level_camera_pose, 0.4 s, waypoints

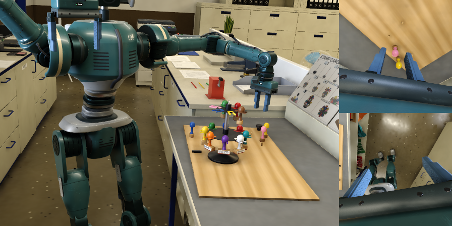R -240 141 1002, 0 100 0, -80 0 -60, 110. L 419 439 1555, 0 100 0, -59 0 81, 40. Base. Camera 621, 2 30 95, 100 -5 0
R440535501500600500420500440110 L605610639500600500441500581040 B500500500

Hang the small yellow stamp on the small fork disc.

L620626662500600500440500580041
